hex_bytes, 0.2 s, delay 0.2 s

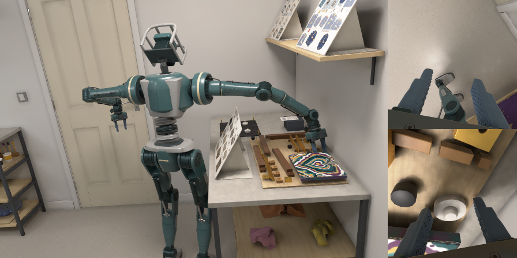R 619 742 1535, 16 94 -31, 89 0 45, 55. L -615 689 2147, 1 100 -1, 84 0 54, 52. Base. Camera 770, -3 33 94, 99 11 0

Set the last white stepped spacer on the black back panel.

804800809800800800B76800800800800800800879800800800
